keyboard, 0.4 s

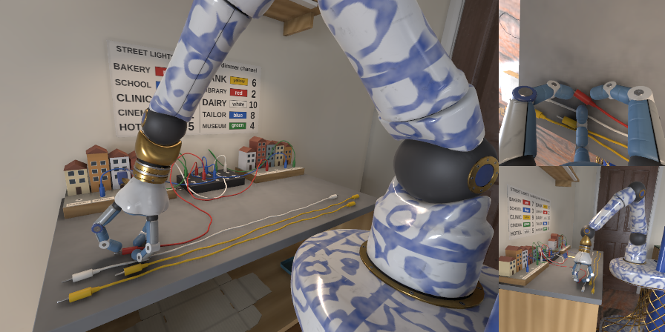R -216 274 382, -27 96 -11, 88 29 37, 29, tips 0 -22 133, 19 11 132, -20 12 133. Base. Camera 279, 1 25 97, 100 -4 0

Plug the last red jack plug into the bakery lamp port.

> f3 w1 index 1 -1 1
